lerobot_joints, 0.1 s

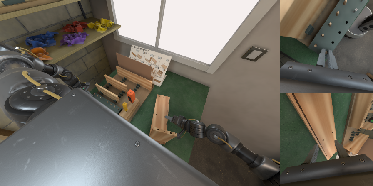R joints 47 31 -87 104 -30 -24 -59, 426 -12 81, 18 66 -73, -23 75 62, 54. L joints 65 89 -125 81 -24 24 22, 236 652 63, 12 -28 -95, -91 -40 0, 10. Torso joints 877. Base. Head 34 55. Camera 109 40 762, 47 32 -82, 56 -83 0
{"right_j1.pos": 46.6, "right_j2.pos": 30.9, "right_j3.pos": -86.8, "right_j4.pos": 104.2, "right_j5.pos": -29.9, "right_j6.pos": -24.2, "right_j7.pos": -59.0, "right_grip.pos": 49, "left_j1.pos": 64.8, "left_j2.pos": 89.2, "left_j3.pos": -125.0, "left_j4.pos": 81.5, "left_j5.pos": -23.8, "left_j6.pos": 23.7, "left_j7.pos": 22.1, "left_grip.pos": 9, "t1.pos": 876.9, "forward.pos": 0.0, "left.pos": 0.0, "turn_left.pos": 0.0, "pan.pos": 33.9, "tilt.pos": 55.4}

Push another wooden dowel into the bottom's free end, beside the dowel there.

{"right_j1.pos": 46.6, "right_j2.pos": 30.9, "right_j3.pos": -86.8, "right_j4.pos": 104.2, "right_j5.pos": -29.9, "right_j6.pos": -24.2, "right_j7.pos": -59.0, "right_grip.pos": 49, "left_j1.pos": 64.8, "left_j2.pos": 89.2, "left_j3.pos": -125.0, "left_j4.pos": 81.4, "left_j5.pos": -23.8, "left_j6.pos": 23.7, "left_j7.pos": 22.0, "left_grip.pos": 0, "t1.pos": 876.9, "forward.pos": 0.0, "left.pos": 0.0, "turn_left.pos": 0.0, "pan.pos": 33.8, "tilt.pos": 55.4}
